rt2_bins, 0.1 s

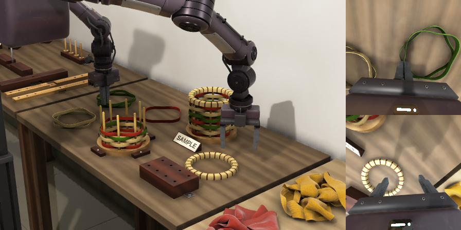R 540 -339 70, 0 0 -100, 71 -71 0, 84. L 472 311 27, 0 0 -100, 100 3 0, 2. Base. Camera -565 -1444 821, 56 73 -39, 79 -61 -1

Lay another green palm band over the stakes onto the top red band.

0 128 128 128 128 128 128 60 128 128 139 128 128 128 255 128 128 128
